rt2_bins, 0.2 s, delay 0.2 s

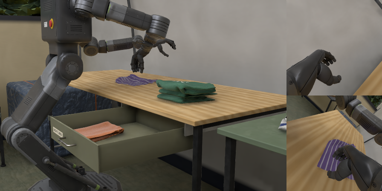R 420 15 868, 0 0 -100, -10 99 0, 50, tips 15 14 125, 21 79 125, 4 79 125, -12 80 122, -27 82 109. L 734 116 966, 70 -17 -69, -63 29 -71, 50, tips 15 -14 124, 21 -79 125, 4 -79 125, -13 -79 122, -28 -82 109. Base. Camera -574 -1598 1062, 53 83 -18, 84 -54 0

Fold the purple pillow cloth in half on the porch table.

0 128 128 128 128 128 128 123 128 128 128 128 128 128 128 128 128 128 128 128 128 128 128 116 121 110 152 155 110 121 128 128 128 128 128 128 128 128 128 128 128 128 128 128 128 128 128 128
